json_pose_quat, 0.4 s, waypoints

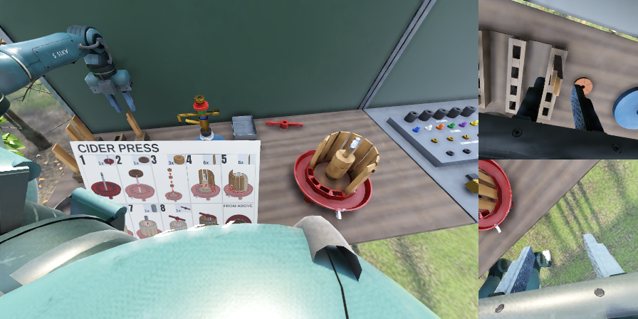R 338 -391 311, 27 0 -96, 0 -100 0, 66. L 453 609 171, 0 1 -100, 55 -84 -1, 36. Base. Head 22 50. Camera 101 28 535, 59 24 -77, 37 -93 0
{"right": {"position": [0.338, -0.391, 0.311], "rotation": [0.000, -0.991, 0.001, -0.134], "gripper": 0.066}, "left": {"position": [0.453, 0.609, 0.171], "rotation": [0.007, -0.958, -0.285, -0.001], "gripper": 0.036}, "base": [0.000, 0.000, 0.000], "head": [0.379, 0.880]}

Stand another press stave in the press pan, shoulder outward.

{"right": {"position": [0.338, -0.391, 0.312]}, "left": {"position": [0.452, 0.610, 0.146], "rotation": [0.007, -0.958, -0.285, 0.002], "gripper": 0.000}, "head": [0.378, 0.878]}
